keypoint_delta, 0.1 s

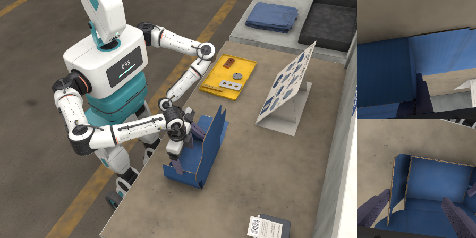R -44 1027 740, 11 99 7, 38 -11 92, 111. L 53 1152 940, 71 63 -31, 39 0 92, 2. Base. Camera 1187, -5 73 68, 100 7 0

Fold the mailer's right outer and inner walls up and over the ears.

R485497456492497497491507489 L501500499496504498500504506 B500500500
